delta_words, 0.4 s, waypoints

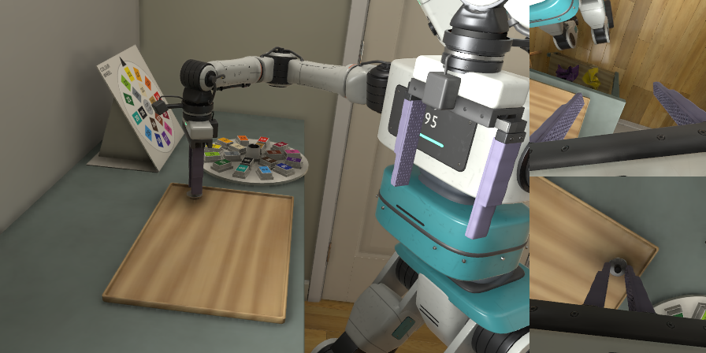R -119 514 1052, 0 100 0, -28 0 96, 27. L 236 266 554, 0 100 0, 41 0 -91, 128. Base. Camera 551, 3 41 91, 100 -8 0

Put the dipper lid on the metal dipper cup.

R down 7 tipaway 0 close 20 L right 0 B500500500
